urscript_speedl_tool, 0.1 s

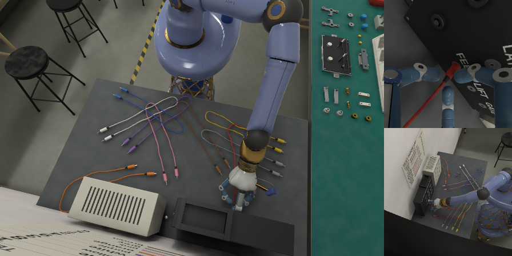R 155 756 43, -18 67 -72, -92 -37 -11, 22, tips 0 -21 133, 16 9 132, -16 9 132. Base. Camera 809, 2 92 39, 100 -2 0

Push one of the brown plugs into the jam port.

speedl(in_tool([0.005, -0.003, -0.041, 0.00, 0.00, 0.00]), a=5)
rq_move(202)
set_thumb([0.000, 0.000, 0.000])
set_index([0.000, 0.000, 0.000])
set_middle([0.014, -0.005, 0.009])
set_base([0.000, 0.000, 0.00])
